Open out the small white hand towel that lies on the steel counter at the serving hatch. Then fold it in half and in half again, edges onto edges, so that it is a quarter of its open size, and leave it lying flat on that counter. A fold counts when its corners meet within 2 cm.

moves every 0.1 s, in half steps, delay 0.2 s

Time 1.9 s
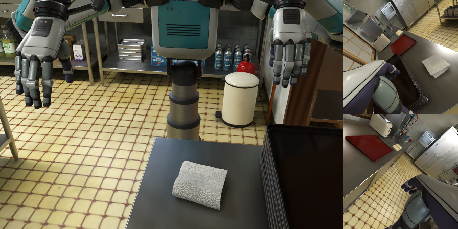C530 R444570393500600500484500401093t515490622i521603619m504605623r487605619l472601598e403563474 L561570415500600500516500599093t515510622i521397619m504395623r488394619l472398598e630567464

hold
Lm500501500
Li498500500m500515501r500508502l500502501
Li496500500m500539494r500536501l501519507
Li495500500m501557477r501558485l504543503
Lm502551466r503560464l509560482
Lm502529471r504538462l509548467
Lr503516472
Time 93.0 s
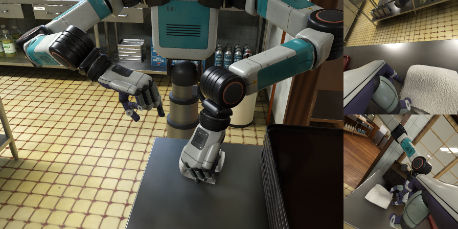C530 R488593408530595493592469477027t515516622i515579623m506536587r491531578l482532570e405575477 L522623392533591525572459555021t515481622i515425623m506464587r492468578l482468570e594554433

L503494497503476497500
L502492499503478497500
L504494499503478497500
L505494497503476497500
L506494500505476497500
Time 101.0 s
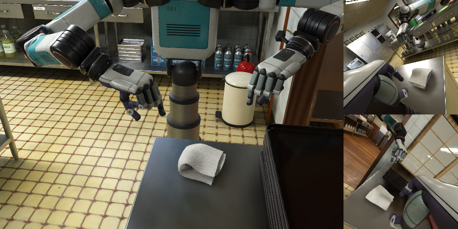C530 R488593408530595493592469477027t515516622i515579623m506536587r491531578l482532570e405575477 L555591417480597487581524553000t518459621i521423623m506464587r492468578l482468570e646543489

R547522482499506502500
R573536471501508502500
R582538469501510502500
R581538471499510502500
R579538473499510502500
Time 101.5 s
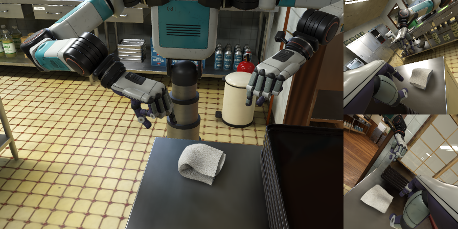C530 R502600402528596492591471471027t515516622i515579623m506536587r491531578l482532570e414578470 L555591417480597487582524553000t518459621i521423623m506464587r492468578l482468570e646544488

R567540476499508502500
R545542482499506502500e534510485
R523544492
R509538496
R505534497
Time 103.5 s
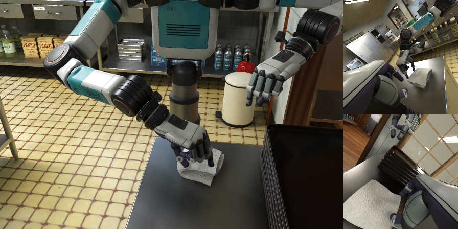C530 R517617396526596490590472465027t514516622i515579623m506536587r491531578l482532570e426584465 L555591417480597487582524552000t518459621i521423623m506464587r492468578l482468570e646543488

R432444527499490498500
R422446532501490498500
R420446533501490496500
R420444533501490496500
R425448531501490498500
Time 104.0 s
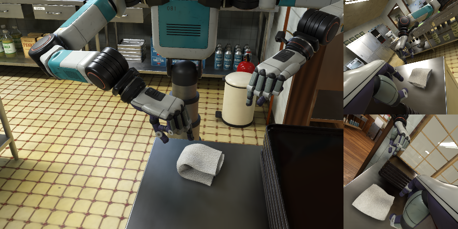C530 R501602402528596491591471472027t515516622i515579623m506536587r491531578l482532570e411578472 L555591417480597487582524553000t518459621i521423623m506464587r492468578l482468570e646543489

R453468520
hold
hold
R500500500500500500500
R499498502 L496500499501498498500t497513501i495506501
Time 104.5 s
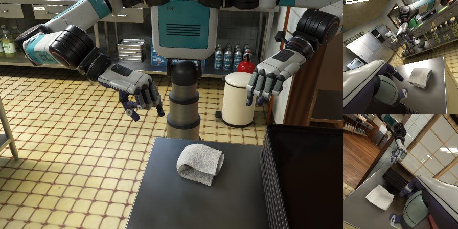C530 R488593408530595492592469477027t515516622i515579623m506536587r491531578l482532570e405575477 L555591417480597487582524553000t518459621i521423623m506464587r492468578l482468570e646543489

L482508484507490491500t497516501
L467516470515482485500
L459520461517478484500i498502500
L458520463515476484500i499501500e456506413
L460520464516476482500e452498414
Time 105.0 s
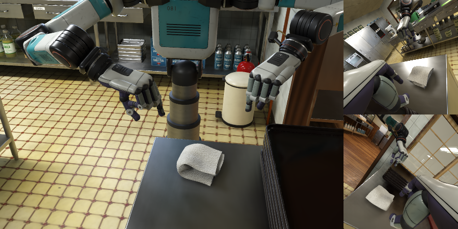C530 R488593408530595492592469477027t515516622i515579623m506536587r491531578l482532570e405575478 L550593413488599493578514561012t515474622i516429623m506464587r492468578l482468570e641545475

L460520464516476482500e445502416
L458524463518478482500e441506421
L460524466517478484500e434504425
L459526468517476484500
L458532465517476484500
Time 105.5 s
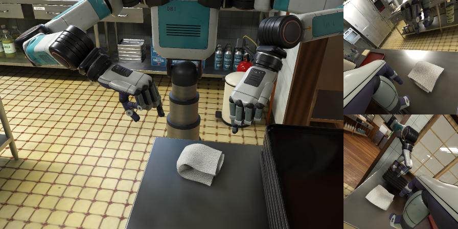C530 R488593407530595492592469477027t515516622i515579623m506536587r491531578l482532570e405575477 L540600403505599509562490578013t515475622i515430623m506464587r492468578l482468570e625546453

L457540463518478487500
L459542463520478489500
L460542466520478489500
L461544468519478491500
L471542477514484494500
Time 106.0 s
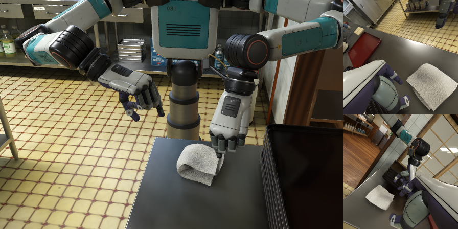C530 R488593408530595492592469477027t515516622i515579623m506536587r491531578l482532570e405575477 L528611392514594532539465585013t515475622i515430623m506464587r492468578l482468570e604549437

L487536488507490496500
L497530495
L500530500
L499528502e498506499
L499524504
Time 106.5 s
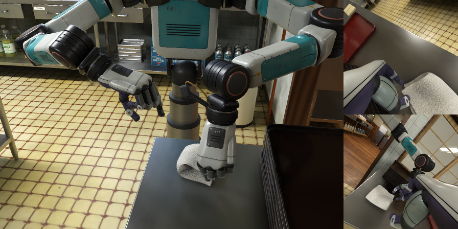C530 R488593408530595492592469477027t515516622i515579623m506536587r491531578l482532570e405575477 L524621389514590540530457585013t515475622i515430623m506464587r492468578l482468570e595554433

L499514502
hold
hold
hold
hold
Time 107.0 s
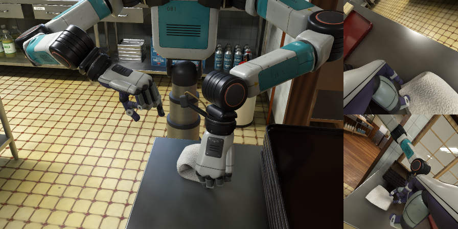C530 R488593408530595492592469477027t515516622i515579623m506536587r491531578l482532570e405575477 L523625389514591540530458586013t515475622i515430623m506464587r492468578l482468570e594555433

L502500501
hold
L501500502
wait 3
Lt502488500i505493501
L501498502
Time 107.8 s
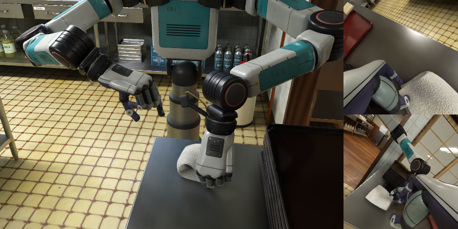C530 R488593407530595492592469477027t515516622i515579623m506536587r491531578l482532570e405575477 L523625389514591540530458586013t515475622i515431623m506464587r492468578l482468570e595555433

Li505493501
Li506493500
Li506493500
Li506493500
Li503493500
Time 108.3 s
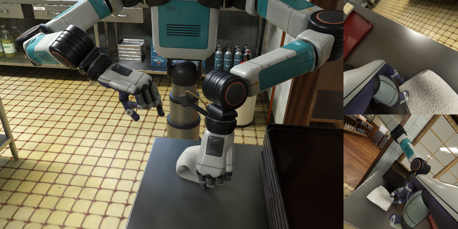C530 R488593408530595492592469477027t515516622i515579623m506536587r491531578l482532570e405575478 L524625390514591540530458586005t517464623i523425624m506464587r492468578l482468570e595555433

Li500493500
hold
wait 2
Lt502489496i499493499
Li496493499
Li494493499
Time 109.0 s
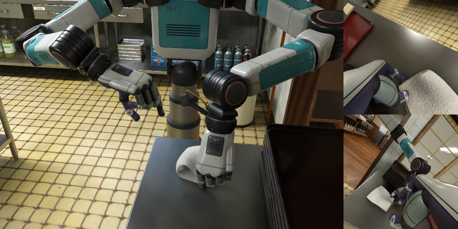C530 R488593408530595492592469477027t515516622i515579623m506536587r491531578l482532570e405575477 L523624390514591540530458586003t517462622i524424624m506464587r492468578l482468570e595555433

Li494493499
Lt500496499i495493498
Li498493498
Li502495499
Li506499500
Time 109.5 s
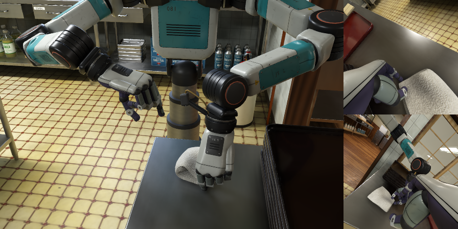C530 R488593408530595492592469477027t515516622i515579623m506536587r491531578l482532570e405575477 L523624390514591539530458586000t518456620i517421622m506464587r492468578l482468570e595555433

Li506504501
Li505507501
Li503508501
Li500507501
Li497506500
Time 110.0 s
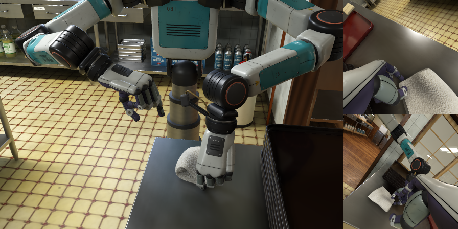C530 R488593408530595492592469477027t515516622i515579623m506536587r491531578l482532570e405575477 L524625389514591540530458586000t519456620i524426623m506464587r492468578l482468570e595555433

Li495501500
L501502502i495498499
R500500500 Li498496499
R498500499 L498502499i500494499
Li502492500
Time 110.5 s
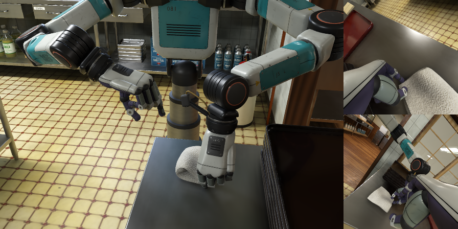C530 R488593408530595492592469477027t515516622i515579623m506536587r491531578l482532570e405575477 L524625390514591540530458586000t518456620i520427623m506464587r492468578l482468570e595555433

Li504490500
L500498500i505490501
L500484500i504492501
L501470498i501496501
R502498501 L501460498i498503500
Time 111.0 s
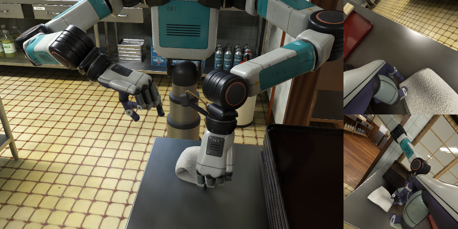C530 R488593408530595492592469477027t515516622i515579623m506536587r491531578l482532570e405575477 L524624389514591540530458586000t518456620i524420623m506464587r492468578l482468570e595555433

L504456501i497505500
L516454509493508504500
L529452516485516508500i498503499
L540452522481518509500
L540452526478520510500
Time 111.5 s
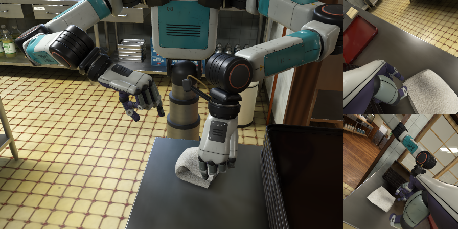C530 R488593407530595492592469477027t515516622i515579623m506536587r491531578l482532570e405575477 L526613390514592535534462586000t519455620i522422623m506464587r492468578l482468570e602550436

L542454529478522510500e574482548
L546456530480522511500e572484554
L545460533482522513500e570488560
R500500500 L543468533484522514500
R501500498 L542472535484522514500
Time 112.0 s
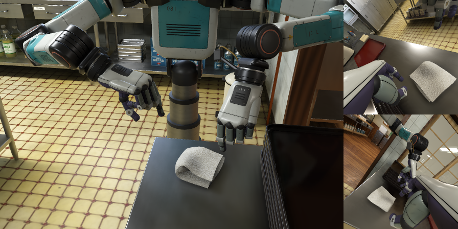C530 R488593408530595492592469477027t515516622i515579623m506536587r491531578l482532570e405575478 L537601397509599513555484582000t519455620i521423622m506464587r492468578l482468570e622546450

L541472539485524517500
L541474539485524517500
L541476539485524515500
L541476539485524515500
L536478535485522515500
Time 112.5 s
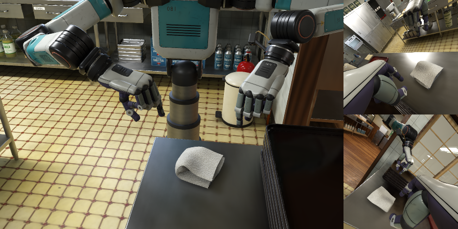C530 R488593407530595492592469477027t515516622i515579623m506536587r491531578l482532570e405575477 L549593406495600496572506569000t519455620i521423622m506464587r492468578l482468570e639545471

L523486521491514508500
hold
L498500499
hold
hold
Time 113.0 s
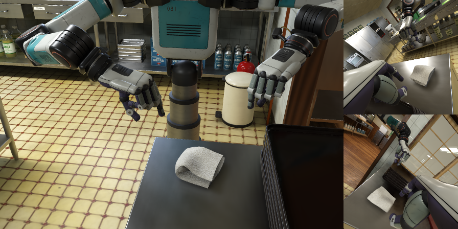C530 R488593408530595492592469477027t515516622i515579623m506536587r491531578l482532570e405575477 L554589412486599489580517558000t519455620i521423622m506464587r492468578l482468570e644544482

hold
hold
hold
hold
hold
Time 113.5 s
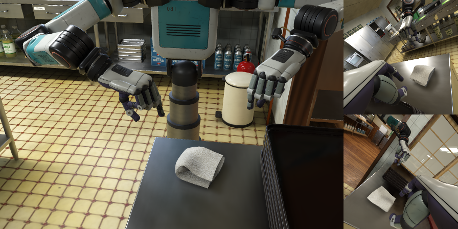C530 R488593407530595492592469477027t515516622i515579623m506536587r491531578l482532570e405575477 L554589412487599490580517558000t519455620i521423622m506464587r492468578l482468570e644544482

hold
R500500500 L500500500
R498500499 L498500499
hold
hold
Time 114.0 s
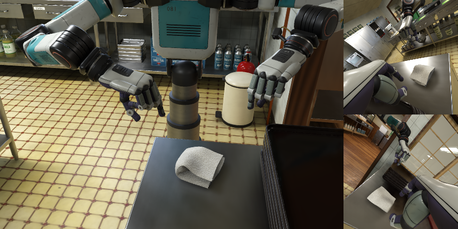C530 R488593408530595492592469477027t515516622i515579623m506536587r491531578l482532570e405575477 L555589412487599490580517558000t519455620i521423622m506464587r492468578l482468570e644544482

hold
hold
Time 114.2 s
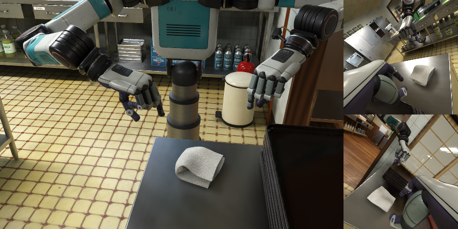C530 R488593408530595492592469477027t515516622i515579623m506536587r491531578l482532570e405575477 L554589412487599490580517558000t519455620i521423622m506464587r492468578l482468570e644544482

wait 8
R501498502
L501498502
L502500499
hold
R501498502
done
